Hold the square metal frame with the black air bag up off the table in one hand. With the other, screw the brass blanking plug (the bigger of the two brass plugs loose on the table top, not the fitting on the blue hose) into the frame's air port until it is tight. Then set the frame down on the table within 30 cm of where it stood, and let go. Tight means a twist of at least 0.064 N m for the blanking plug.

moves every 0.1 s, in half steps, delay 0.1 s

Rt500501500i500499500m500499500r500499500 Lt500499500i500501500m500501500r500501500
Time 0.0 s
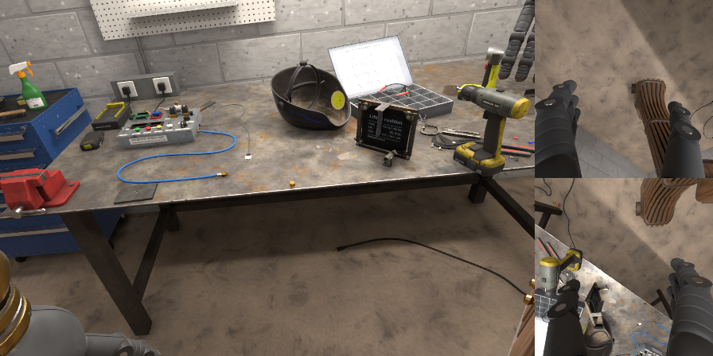C535 R606547392500600500431500427126t500425645i523574647m500574647r477574647e684524380 L445584281500600500569500572126t500576645i523426647m500426647r477426647e481484215

R491500509496504502500t500509500i500491500m500491500r500491500 L500500504506502502500t500491500i500509500m500509500r500509500
R476504524488508505500t500512500i500488500m500488500r500488500 L501500510514508505500t500488500i500512500m500512500r500512500
R457508541481512511500t500511499i500489499m500489499r500489499 L503502514524514506500t500489500i500511500m500511500r500511500
R439514557477518516500t500508499i500490499m500490499r500490499 L502504520532518506500t500491500i500511500m500511500r500511500
R431520567472520522500t500507500i500489500m500489500r500489500 L506504525536520507500t500493500i500511500m500511500r500511500
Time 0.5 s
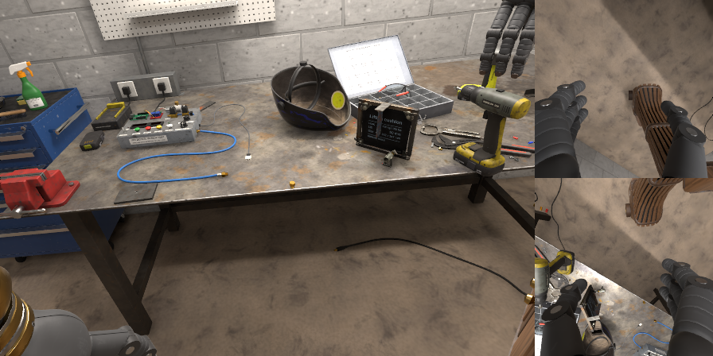C535 R598549400493599487425486435104t500438645i523559647m500559647r477559647e679515379 L445585285496599517576492565105t500563645i523440647m500440647r477440647e478493202

R426526569470520526500t500506500i500488500m500488500r500488500 L508504527534522507500t500494500i500511500m500511500r500511500
R430530571472520528500t500507500i500488500m500488500r500488500 L510504531532522506500t500494500i500511500m500511500r500511500
R437532567471520532500t500507500i500488500m500488500r500488500 L509504533530520506500t500493499i500511500m500511500r500511500
R441532562471522534500t500508499i500488500m500488500r500488500 L510504531528520506500t500492499i500511500m500511500r500511500
R449530558473522534500t500509499i500488500m500488500r500488500 L508504529524518506500t500491500i500511500m500511500r500511500
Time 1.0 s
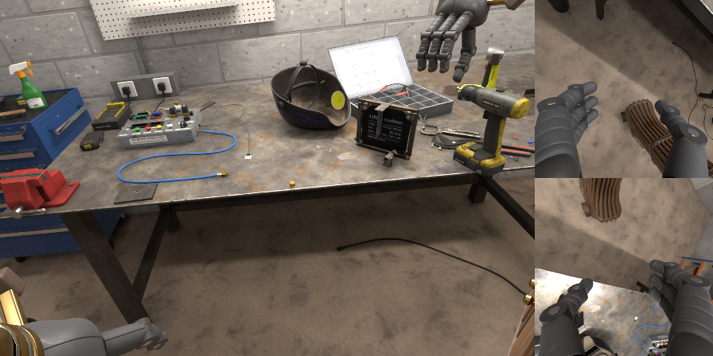C535 R579557417463586464424450459077t500447645i523541647m500541647r477541647e670514389 L447586294497589546588480544078t500553645i523457647m500457647r477457647e470526184

R456528553475522534500t500510500i500488500m500488500r500488500 L504504528522516506500t500490500i500512500m500512500r500512500
R458528549477522534500t500511500i500494500m500494500r500494500 L504504528520514506500t500490500i500512500m500512500r500512500e482612497
R462528549477524534500t500511500i500495500m500495500r500495500 L504504530520514506500t500490500i500505500m500505500r500505500e481634511
R466526552477526536500t500511500i500496500m500496500r500496500 L501506534518514505500t500491500i500506500m500506500r500506500e484644521
R466526552477526538500t500512500 L499506536518514505500t500488500e489628533
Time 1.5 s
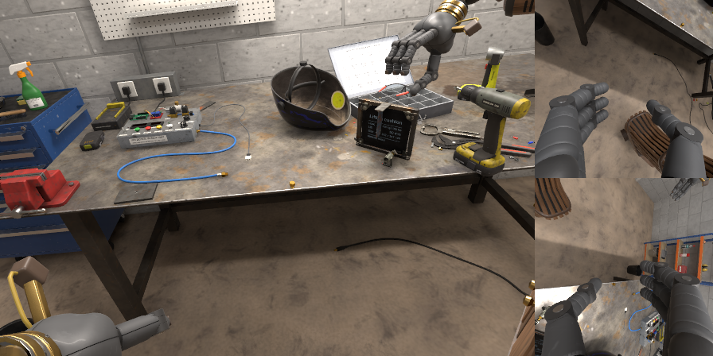C535 R567564431431559458439421489052t500461645i523530647m500530647r477530647e669529396 L448587302500578562594478527053t500541645i523470647m500470647r477470647e465561184

R468528552479528538500t500503500 L499506540517512507500t500488500
R472530552479532536500t500510498i500493499m500493499r500493499 L501508542515512507500t500494499i500504499m500504499r500504499
R472526556479536536500t500502500i500499500m500499500r500499500e510594505 L500504546515512507500t500496500i500500499m500500499r500500499
R465528558481540537500t500509498i500496499m500496499r500496499e502558504 L500506552515512507500t500497500i500499500m500499500r500499500
R467532558481542535500t500501500i500503500m500503500r500503500e504540498 L500508554513512507500
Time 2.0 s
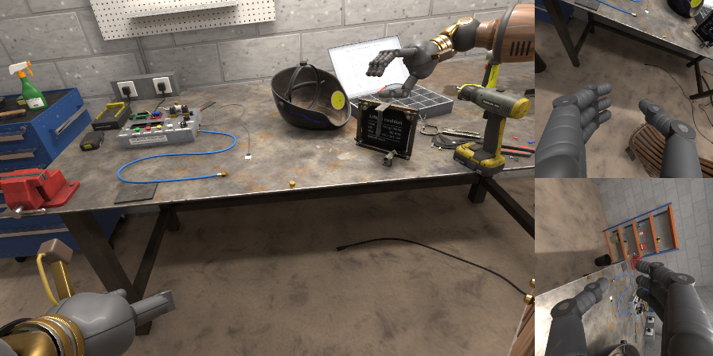C535 R558571446406522476472406521038t500470644i523525646m500525646r477525646e671549398 L448588315504568573598482512039t500531645i523474646m500474646r477474646e465593201

R472532554484544531500e504546496 L500506558512514507500
R472532554484548529500t500499501e507590487 L499504560510514505500
R470528552482552525500t500499501 L503504566508514507500
R470526550480556523500 L506504575508516507500
R475520542483550517500 L505502569506514506500
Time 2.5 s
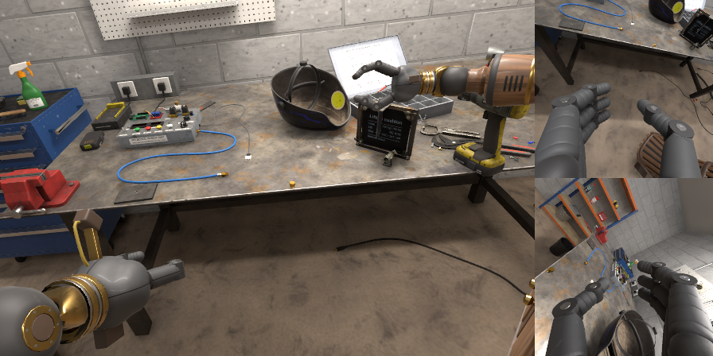C535 R550579462402497520512410541040t500470645i523528646m500528646r477528646e672571395 L448590333511562578599487497038t500529645i523473647m500473647r477473647e470615234

R484512525489534509500 L502502546502510504500
R491504513492522503500 L502500530502508504500
R495500510492520503500 L502500524502506504500
R495502512492520503500 L502498524500506504500
R493508512492518501500 L502498528500506502500
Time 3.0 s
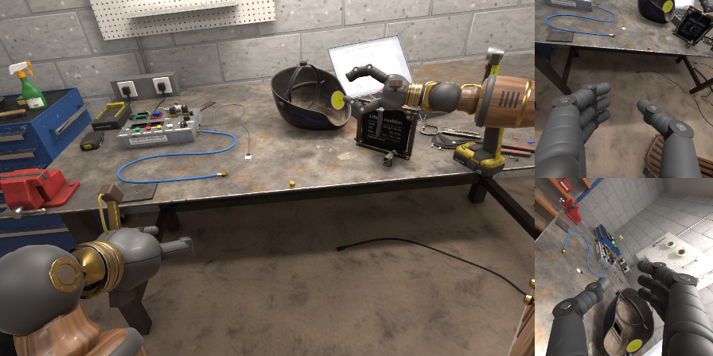C535 R547581467410495544527415545040t500470645i523528646m500528646r477528646e670582393 L449590343515561578599491488038t500529645i523473647m500473647r477473647e474618251

R497506518488526501500 L501500542500510504500
R500504524480540502500 L501500564500518506500
R508508527470548500500 L504500581497524510500
R516514527462548495500 L503498587495524512500
R526518528459546491500 L503496587493524512500
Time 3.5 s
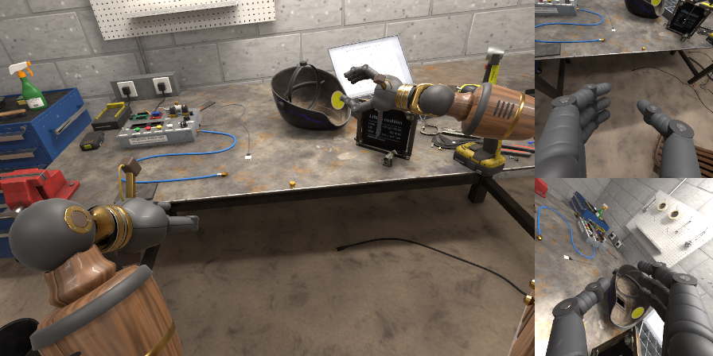C535 R549584475432509573544426551040t500470645i523528646m500528646r477528646e662594392 L449590361524564573596497471038t500529645i523473647m500473647r477473647e478614276

R536522527453542488500 L503494585493526512500
R546522528447536486500 L504494583493524512500
R556524532441532485500 L504494581491524511500
R566520533437528489500 L506494579491522513500
R572512532432524493500 L506492579489522515500
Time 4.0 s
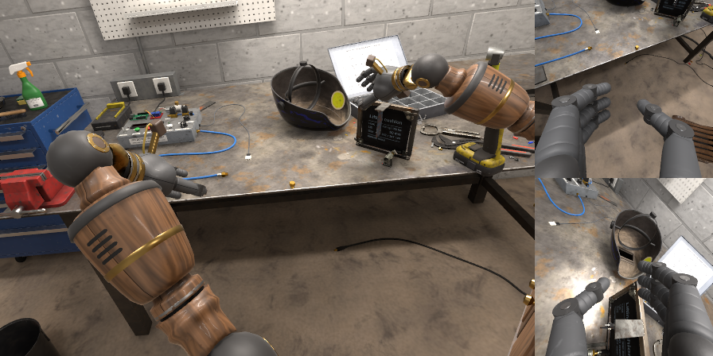C535 R562591483460555574556450567040t500470645i523528646m500528646r477528646e651594398 L450589384533572561586503449038t500529645i523473647m500473647r477473647e481597299

R574500526432520499500 L508492575489520515500
R573488520433516507500 L511490569489518515500
R561486517443510512500 L512492557489516515500
R539496517457506513500 L511492541491512513500
R517506513475504510500 L508496525495506510500
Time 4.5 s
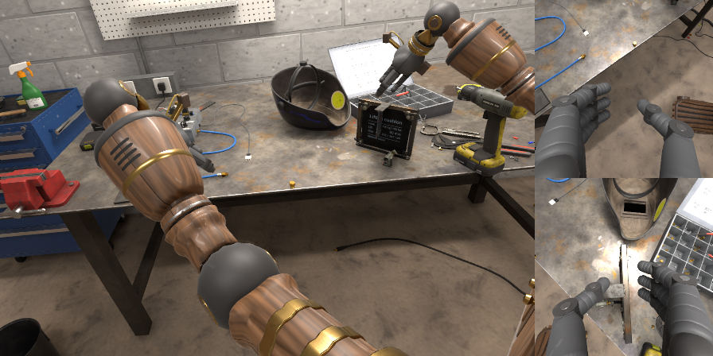C535 R579591489463585538566495575040t500470645i523528646m500528646r477528646e644584407 L453588400532583546575507435038t500529645i523473647m500473647r477473647e483575312

R504508506490502505500 L503498512498502506500
R500504502
R498500500 L500498500500500500500
hold
hold
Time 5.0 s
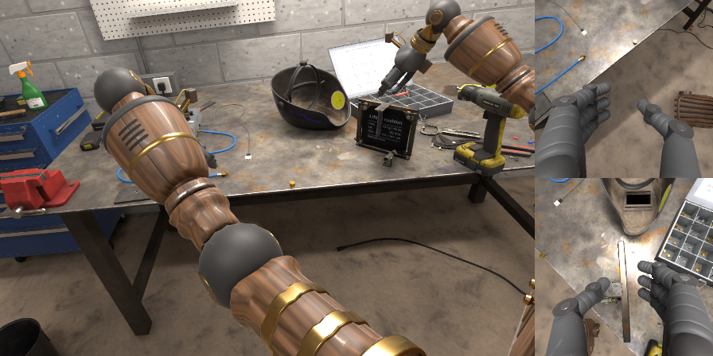C535 R579592490461586534566500575040t500470645i523528646m500528646r477528646e642584407 L454587402531584545574508433038t500529645i523473647m500473647r477473647e483572314

hold
R494512502t500502499
R488524505t500510498i500496500m500496500r500496500
R485532509t500503499i500499500m500499500r500499500
R485534513500502500500t500510497i500495499m500495499r500495499
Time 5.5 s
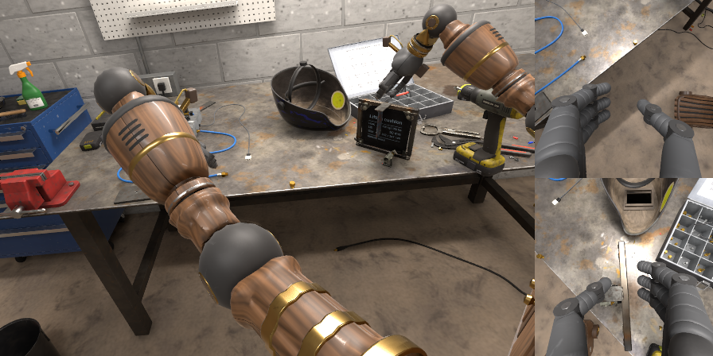C535 R577596491461586534566500575033t500475644i523526646m500526646r477526646e640587407 L453587402531584545574508434038t500529645i523473647m500473647r477473647e483573314

R487532513t500498501i500499500m500499500r500499500 L500500500
R487526511t500504500i500498500m500498500r500498500
R491520507t500496502i500501501m500501501r500501501
R496514504
R502506500t500496501
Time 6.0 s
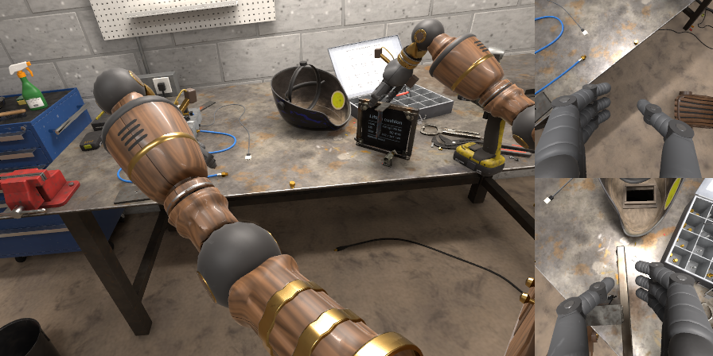C535 R574604494462586534567500574032t500476644i523525647m500525647r477525647e636590407 L454588403531584545574508433038t500529645i523473647m500473647r477473647e484573314

R500500498
R496498500
R492500501
hold
Rt500504500i500496500m500496500r500496500
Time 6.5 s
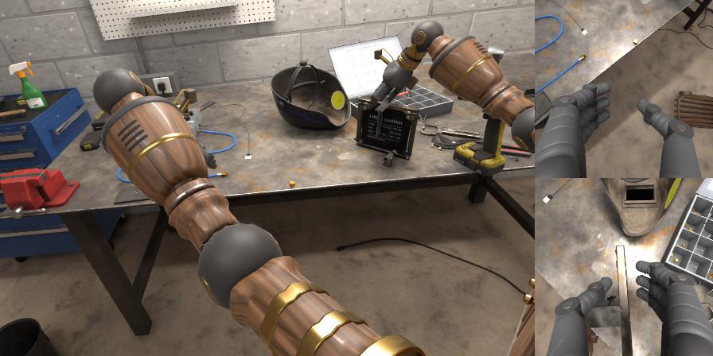C535 R573604494462586534567500575034t500474645i523525647m500525647r477525647e635590407 L453588402531584545575508434038t500529645i523473647m500473647r477473647e483573313

Rt500505500i500495500m500495500r500495500
Ri500495500m500495500r500495500
R504500500t500505500i500495500m500495500r500495500 L504500504
Rt500505500i500495500m500495500r500495500
Rt500505500i500495500m500495500r500495500
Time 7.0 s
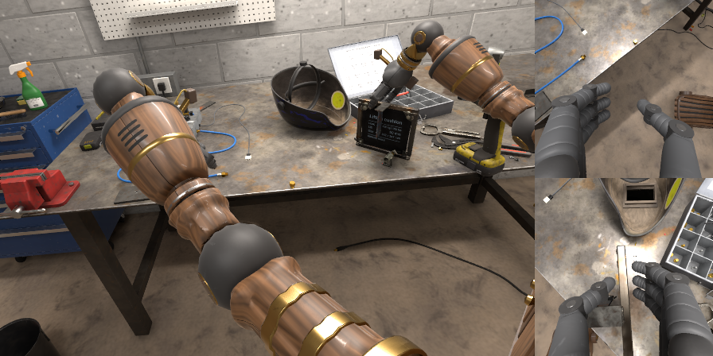C535 R574604494462586535567500574023t500479645i523519647m500519647r477519647e635590407 L453588402531584545574508434038t500529645i523473647m500473647r477473647e483573313

R502498498t500505500i500495500m500495500r500495500
Rt500505500i500495500m500495500r500495500
Rt500505500i500495500m500495500r500495500
Rt500499500i500495500m500495500r500495500
Ri500495500m500499500r500495500
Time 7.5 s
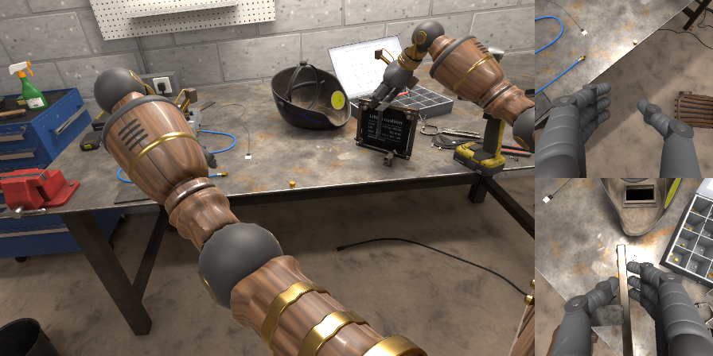C535 R574604494462586535567500574010t500484645i523512647m500512647r477511647e635590407 L453588402531584545574508433038t500529645i523473647m500473647r477473647e483572314

Ri500499500r500495500
Rr500494500
Rt500506498i500497499m500497499r500498499 L502498498
Rt500515494i500492497m500492497r500495497
R500498500t500522490i500487495m500488495r500491495
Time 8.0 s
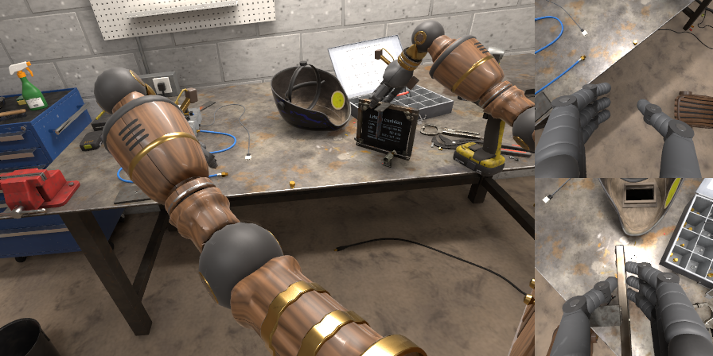C535 R574604494462586535567500574009t500484645i523510647m500511647r477506646e635590407 L454588402531584545574508434038t500529645i523473647m500473647r477473647e484573314

Rt500523489i500486494m500487495r500490495
R502486500r500490495
R500474500m500487495
R500460498m500487494
R496450494500498500500r500489494 L498498498
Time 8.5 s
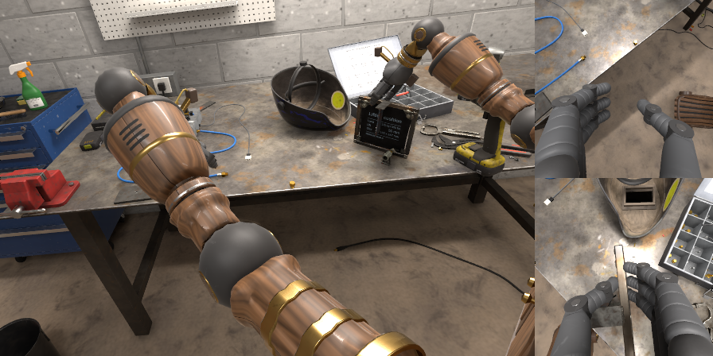C535 R574600495461586535567500574007t500485644i523508646m500510647r477507647e634589408 L453588403531584545574508433038t500529645i523473647m500473647r477473647e483573314

R481442481498490502500 L498498494
R463444463494482506500i500489496r500487493 L503496490
R446446448493474510500 L505496492
R432452443493468512500 L504498500
R424458440493464512500 L502500504
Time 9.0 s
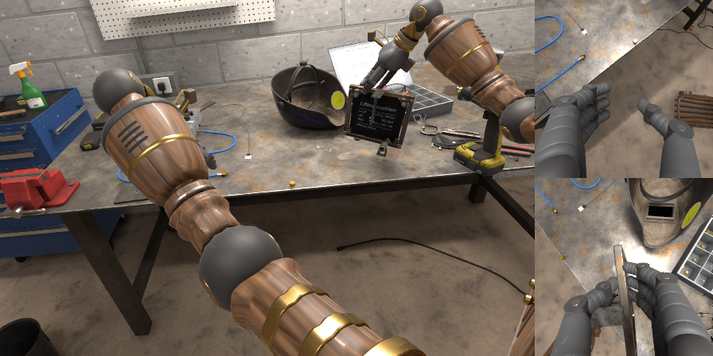C535 R562587484450584523551507586007t500485644i523508646m500510646r477507646e627586410 L454587402531584545574508433038t500529645i523473647m500473647r477473647e484573313

R421462438493462512500
R419466434495460512500
R419468432497460512500
R421474428499460512500
R425480426499458512500 L502496496
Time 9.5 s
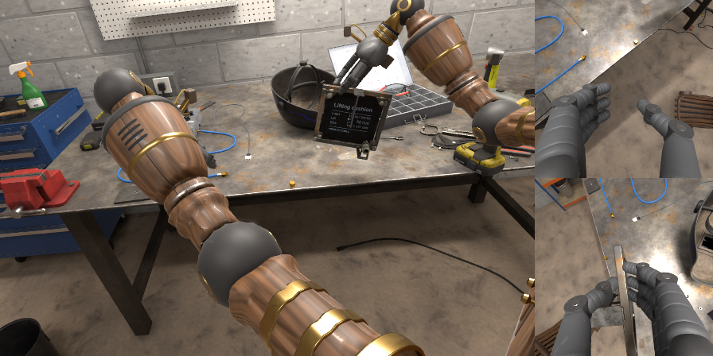C535 R538580467437578499515513598007t500485644i523507646m500510646r477507646e612588411 L453588403531584545574508434038t500529645i523473647m500473647r477473647e483572314

R425488426499458512500 L504498496
R425494426501460512500
R417502427501462512500
R407510431501464512500 L496498496
R403520436501464512500 L496500498
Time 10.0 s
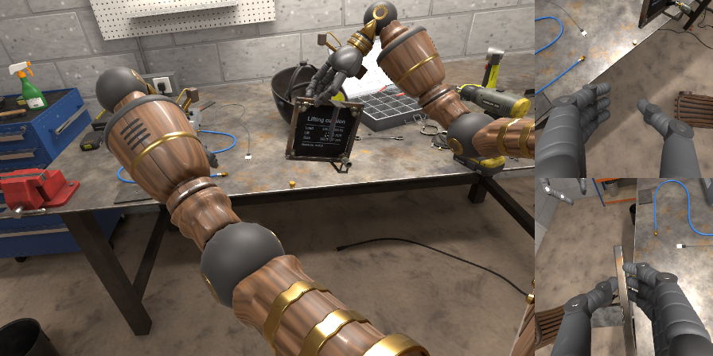C535 R517580446433570476477512597007t500485644i523508646m500510646r477506646e596592405 L454587402531584545574508434038t500529645i523473647m500473647r477473647e484573314

R404526440501466514500
R408530445503468514500 L500498498
R410532447503468514500
R410530447503468516500m500487494r500489495
R412528451505470516500
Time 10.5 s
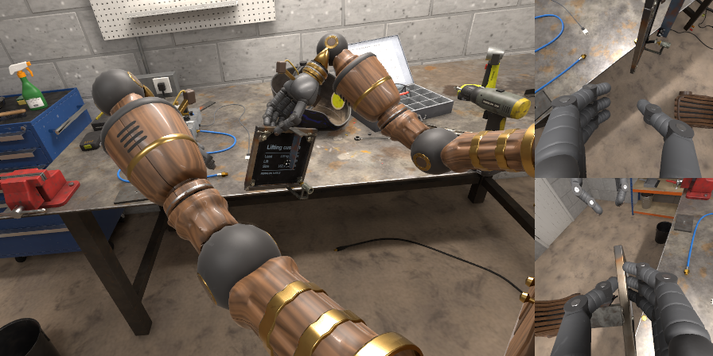C535 R489590431435561455446504584007t500485644i523508646m500510646r477506646e575593397 L453588401530584545575508434038t500529645i523473647m500473647r477473647e483573313

R417530461505472514500 L504498502
R422528472505472514500 L502500504
R438520477505476512500 L502500504
R458508479505482510500
R479498482504488506500
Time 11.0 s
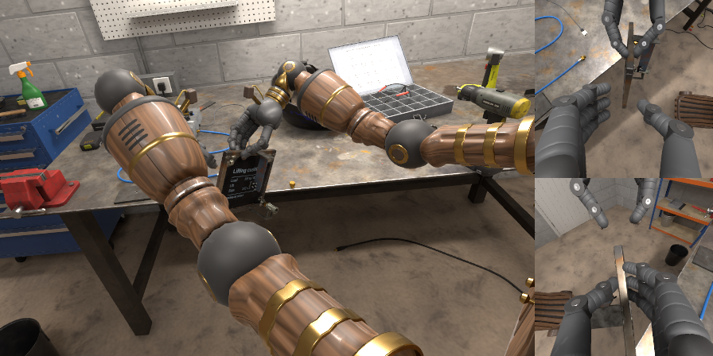C535 R471597423440556443429495570007t500485644i523508646m500510646r477506646e563585393 L453588403531584544574508433038t500529645i523473647m500473647r477473647e484572314

R491494487502494502500
L500498496
R498496500t500522489i500493497m500486494 L500500500
hold
R502494498502500500500
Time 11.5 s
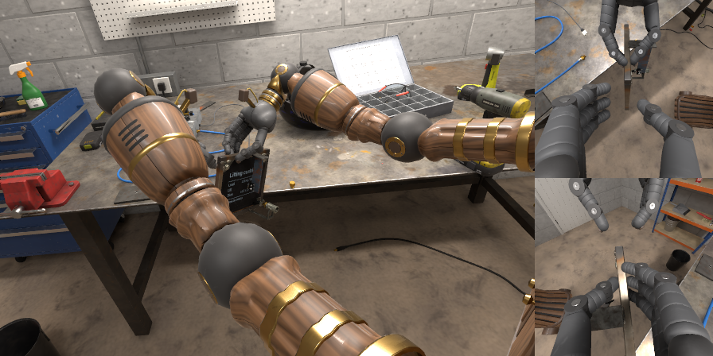C535 R469598421441555441426492567007t500486644i523506646m500510647r477506646e560580392 L453588403531584545574508434038t500529645i523473647m500473647r477473647e483573314

hold
Rm500485493
hold
hold
R504494500
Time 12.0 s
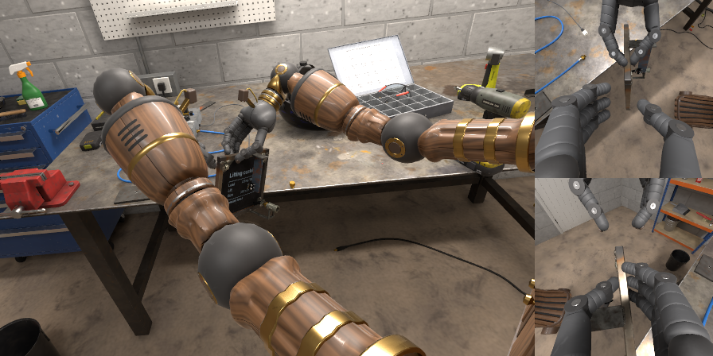C535 R469598421441555441426492566007t500486644i523506646m500510647r477506646e560580392 L453588402531584545574508434038t500529645i523473647m500473647r477473647e483572314

R506492498
L502496496
R504494498
hold
R502496500
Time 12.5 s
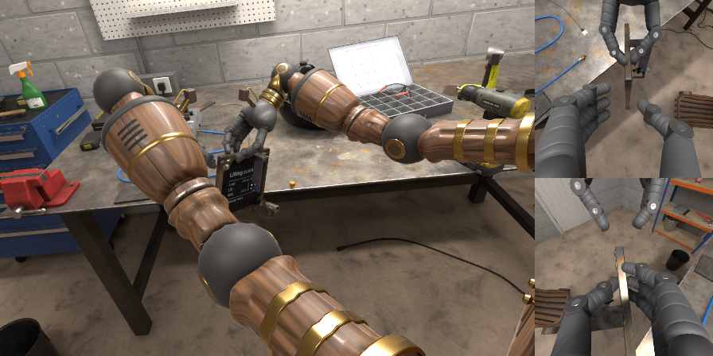C535 R469597421441555441426492566007t500486644i523506646m500510647r477506646e560581392 L453588402531584545574508434038t500529645i523473647m500473647r477473647e483572314

L504500498500498498500t500497500i500501500m500501500r500501500
R504494498 L506504496501494492500t500493498i500503499m500503499r500503499
Rm500484492r500491496 L508514497503492488500t500497500i500502500m500502500r500502500
L512526501503490486500t500501500
L517534507501492488500t500502500
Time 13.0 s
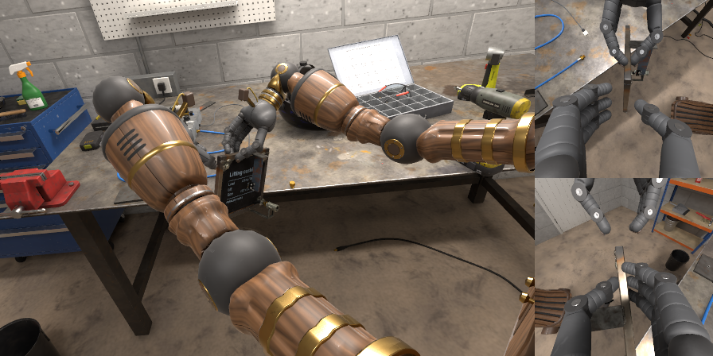C535 R469598422441556441426492567007t500486644i523506646m500510647r477506646e560582392 L454592403535581547578503438033t500525645i523475647m500475647r477475647e484577313

R504492496 L521532512
R500494496 L517530515
R496496498 L509526513
R496496500 L503522510
R498494498 L505514508
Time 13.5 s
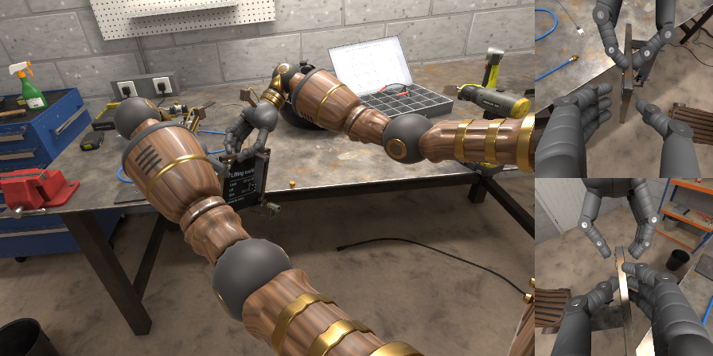C535 R469598421441555441426492566007t500486644i523506646m500510647r477506646e560581392 L458599407536580548579501439034t500527645i523475647m500475647r477475647e486579313

R502492496 L508506505
R508492501 L510500503
hold
hold
hold
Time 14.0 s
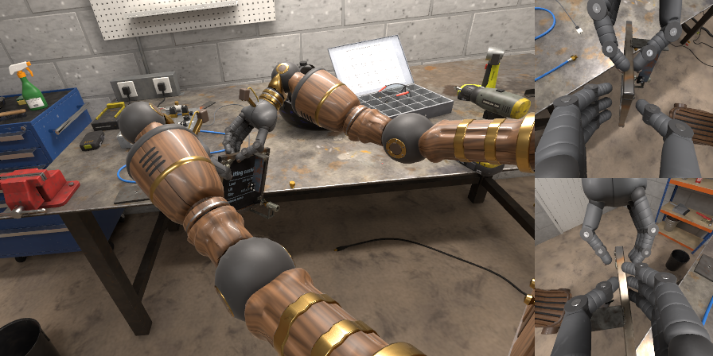C535 R469597421441555441426492567007t500486644i523506646m500510647r477506646e560581392 L459601408536580548579501439034t500527645i523475647m500475647r477475647e487579314

Lt500496500i500505500m500505500r500505500
R502494498 L502496498
Lt500496500i500505500m500505500r500505500
Lt500496500i500505500m500505500r500505500
R502496498 Lt500496500i500505500m500505500r500505500
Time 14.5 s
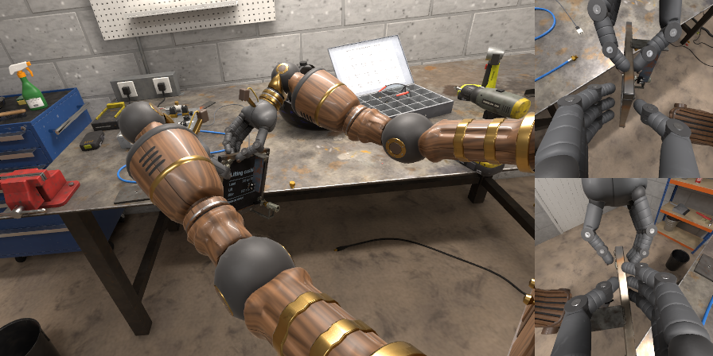C535 R469597421441555441426492567007t500486644i523506646m500510647r477506646e560581392 L459601408536580548579501439025t500523645i523480647m500480647r477480647e487579314

L500498496t500496500i500505500m500505500r500505500
Rm500483491 Lt500496501i500505500m500505500r500505500
Lt500496501i500505500m500505500r500505500
Lt500496500i500505500m500505500r500505500
Lt500494500i500505500m500505500r500505500
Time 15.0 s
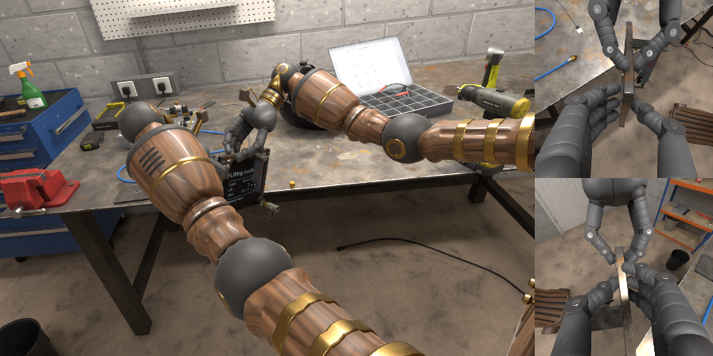C535 R469597421441555441426492567007t500486644i523506646m500510646r477506646e560581392 L459601408536580548579501439012t500517645i523488647m500488647r477488647e487579314

R502494498 L502498498t500499500i500505500m500505500r500505500
Li500506500m500501500r500501500
Li500506499
Lt500488496i500504498m500506498r500505498
Lt500480491i500506496m500511496r500510496
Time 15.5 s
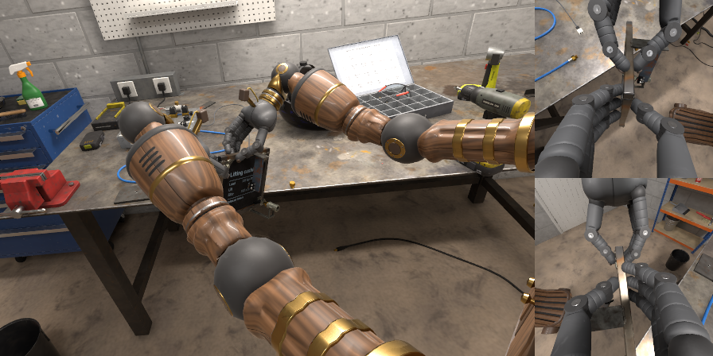C535 R469597421441556441426492567007t500486644i523506646m500510646r477506646e560581392 L459601408536580548579501439010t500517646i523494647m500489647r477490647e487579314

L502498496t500474487i500509495m500514494r500514494
L505496492
R506492494 L506494494m500514494
R506494500 L504496500i500509495
R504496504 L502498504500500500500
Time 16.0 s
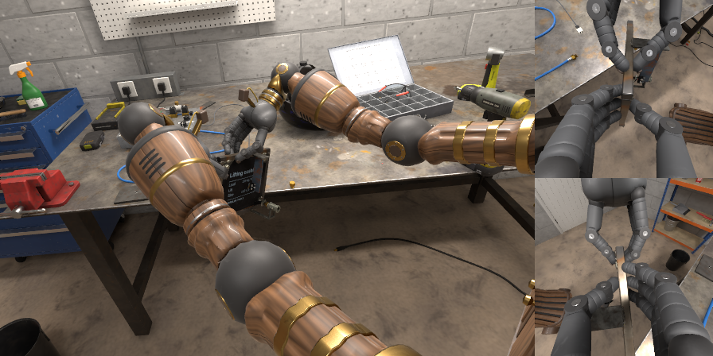C535 R470597420441556441426492567007t500486644i523506646m500510646r477505646e560582392 L459601407536580548579501439007t500514645i523495645m500490647r477491647e487580313

R500498504
Ri500493497m500482491r500492497
hold
R502494498
R504496498t500517492i500496498m500483491r500495498
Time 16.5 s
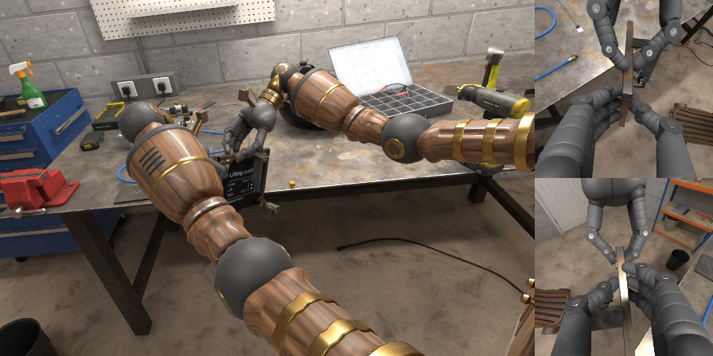C535 R469597421441555441426492567007t500486644i523506646m500510646r477505646e559581393 L458601408535580548580501439007t500514645i523495645m500490647r477491647e487579314

R504498496t500511497i500505502m500493497r500505502
Rt500486506i500541507m500518505r500542507 L506496496
R502492494t500459507i500578496m500547505r500578495 L500494496i500510496m500515493
R498496496t500443501i500579486m500553502r500579485 L496494496
R496502498500500500500t500451496i500552482m500538497 L492492497t500477488i500513494
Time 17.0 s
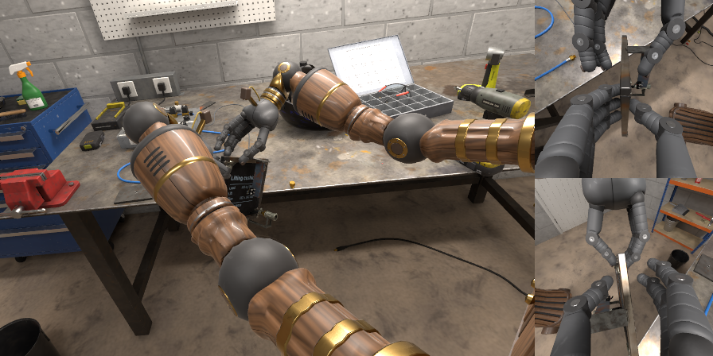C535 R470597421441556441426492567075t500456652i523572648m500548653r477572648e560581392 L460602408535581548579501439007t500514645i523491648m500490647r477492646e487580314

R496502498t500471494i500524487m500526494 Li500516492r500511495
Rt500485495i500513491m500514495r500513491
Rt500491497i500509492r500509493 L504492494
R508492495t500499498m500499499r500508494 L505492492
R513486511t500510499m500489500 L504492500
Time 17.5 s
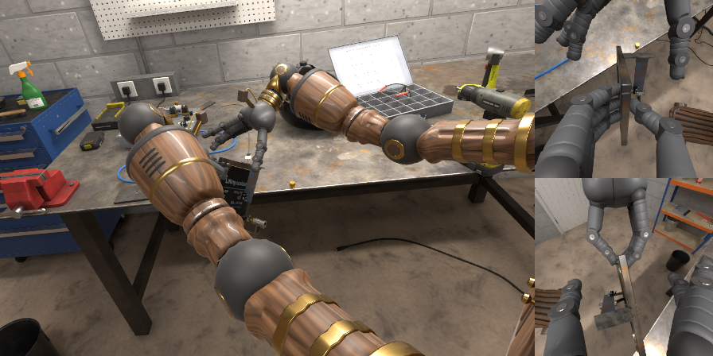C535 R469597420441555441425492566126t500425646i523599632m500573647r477599632e559581392 L458602407535581548580501440007t500514645i523492648m500490647r477492646e487580313

R522482528m500488500 L504494506
R529474538t500510499m500490499 L504496504
R535466541502498500500t500508499m500490499 L504496500
R533468541518488501500t500507499m500489499 L502492496502498498500
R531476541534478501500t500506500m500488500 L498490494502496498500
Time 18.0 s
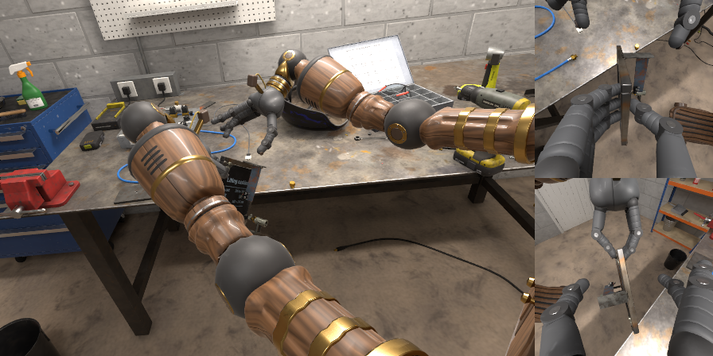C535 R476591431443558442424488563095t500441645i523598633m500554646r477603629e562572398 L459601409535580548580501440007t500514645i523492648m500490647r477492646e487579314

R527488534544468499500t500506499m500487500 L494490494500494496500
R526502528550460498500t500507500m500487501 L490490495500494496500
R528508526552456498500t500508500m500488500 L492486497500492496500i500516491r500510496
R532508527552454500500t500509500m500488500 L492484495500490494500
R537516537550454504500t500509500m500488500 L490480493498488494500
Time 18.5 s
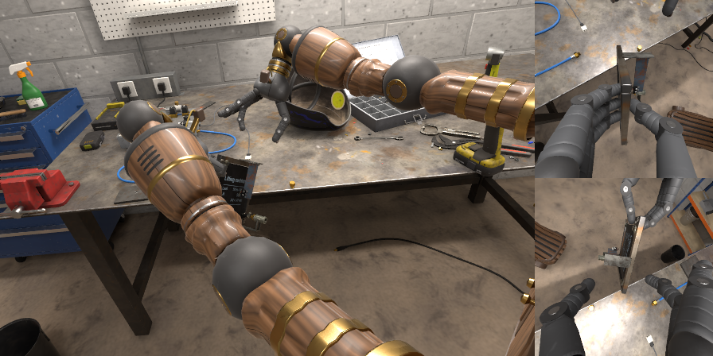C535 R484591439460579454409469527071t500449645i523598633m500537647r477603629e560555399 L458600408535580549583498444007t500514645i523492647m500490647r477492646e487579314

R535526545548458508500t500510500m500488500 L487482493498486494500
R529536540537474509500t500509500m500495500 L484480495499486492500
R526538526525490512500t500510500m500495500 L486482497499488492500
R527538518519496514500t500511500 L490482497498490494500
R532542504517502509500t500512500m500498500 L492482495498488494500
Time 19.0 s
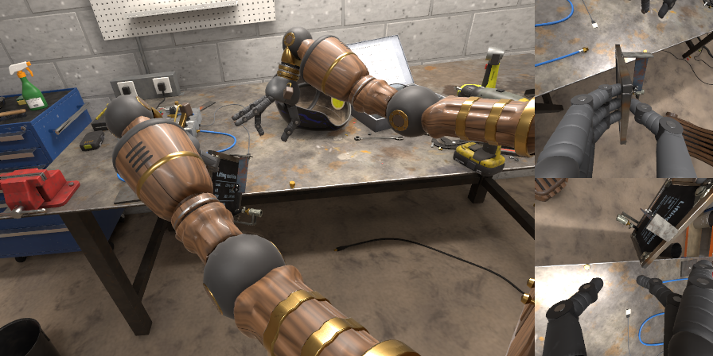C535 R492601450461589476410458489044t500463645i523598633m500525647r477603629e565575399 L453596407533580551589491456007t500515645i523492647m500490647r477491646e484576313

R537552491514510505500t500505500m500498500 L490478495499486492500
R537562483510518497500t500507498i500503497m500488496r500498502 L488478495497484492500
R529566492508530479500t500503500i500505496m500499500r500499500 L486478495495484492500
R516570499505540460500t500510498i500503497m500489497r500498502 L486480495494484494500
R508564503506540450500t500503501i500505496m500506502r500501499 L486482495496486494500
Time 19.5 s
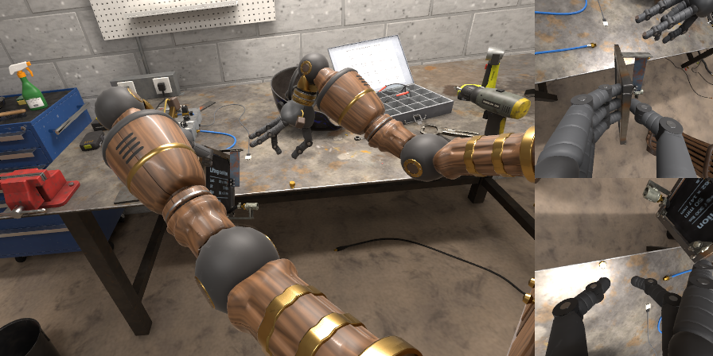C535 R500619449470595493405471506028t500473645i523599633m500518645r477600631e569594392 L450592407531580551594483470007t500515645i523492647m500490647r477491646e482572313

R502556502506532450500t500502500r500503497 L488484495498488494500
R502548500505520460500 L492486495500492496500
R504544496504512474500i500503497 L498490498500496498500
R504528496503506488500r500503497 L502492498
R502510498i500502498
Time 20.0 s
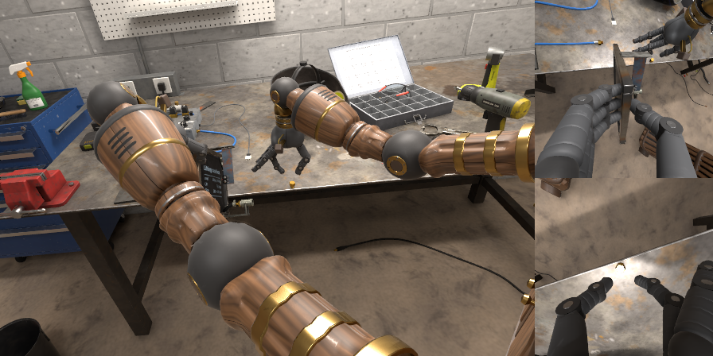C535 R502632450500600499403500524031t500475645i523600631m500523647r477600632e560588389 L448590407530581551595480477007t500515645i523492647m500490647r477491646e481571313

Ri500503497
R500498498r500503498
R500498498
hold
Ri500503498 Li500516491m500514494r500510496
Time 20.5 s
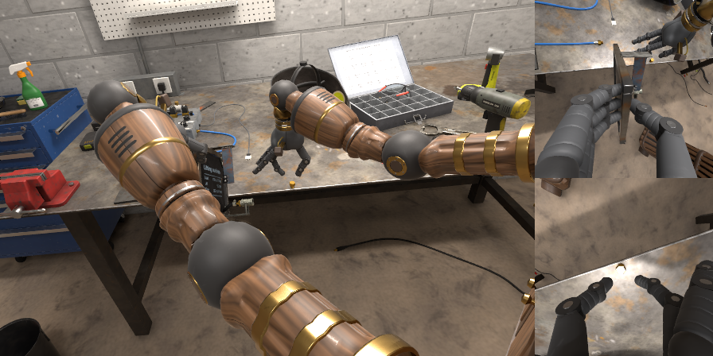C535 R501633450500600500403500524031t500475645i523600631m500523647r477602630e560588388 L448590406530581551595480476007t500515645i523493647m500490647r477491646e481571313

hold
R502494496 L504490494
R504496496 L506490496
hold
hold
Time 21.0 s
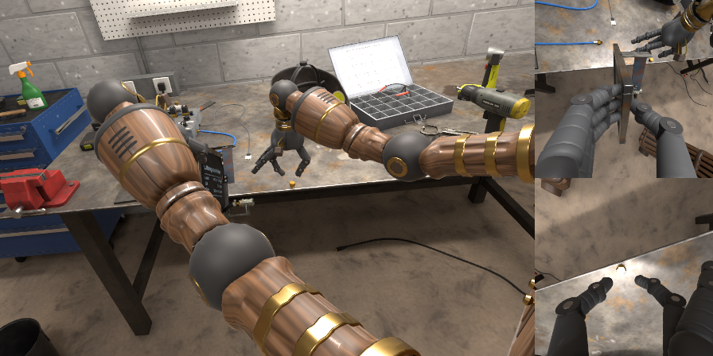C535 R502633449500600500403500524031t500475645i523602629m500523647r477602629e560589388 L448590406530581551595480476007t500515645i523493647m500490646r477491646e482571312

hold
hold
R502502496500508500500t500502500m500498500
R502508494502516500500t500503499i500499501m500494498r500499501
R505518492502520500500t500502501i500501500m500498500r500501500
